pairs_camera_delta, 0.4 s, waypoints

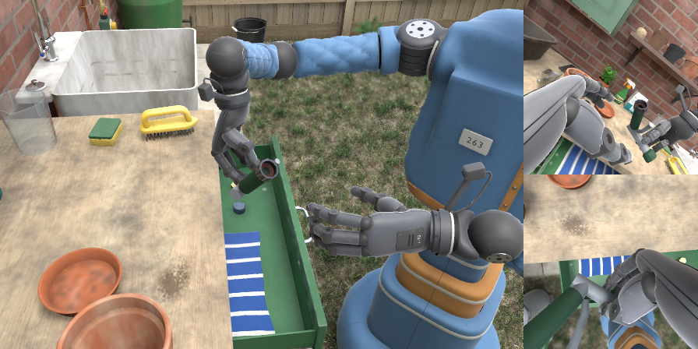R -22 3 809, 57 82 1, -59 40 71, 17, tips 16 28 123, 25 61 125, 6 62 124, -13 42 57. L 118 45 659, -63 -31 71, 77 -33 54, 81, tips 17 2 124, 28 -96 125, 6 -96 124, -17 -96 121. Camera 853, 2 -77 -64

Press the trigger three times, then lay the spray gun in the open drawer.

R: position x=+40 y=+14 z=-44 rotation rx=-8.6 ry=-2.1 rz=-8.0 grip=-14 thumb thumb_x=+5 thumb_y=+37 thumb_z=-18 index index_x=-2 index_y=-22 index_z=-9 middle middle_x=+0 middle_y=-18 middle_z=-8 ring ring_x=+0 ring_y=+0 ring_z=+0 | L: position x=-28 y=-16 z=-29 rotation rx=+8.8 ry=-4.9 rz=+9.3 grip=+1 thumb thumb_x=+0 thumb_y=+0 thumb_z=+0 index index_x=+0 index_y=+1 index_z=+0 middle middle_x=+0 middle_y=+0 middle_z=+0 ring ring_x=+0 ring_y=+0 ring_z=+0
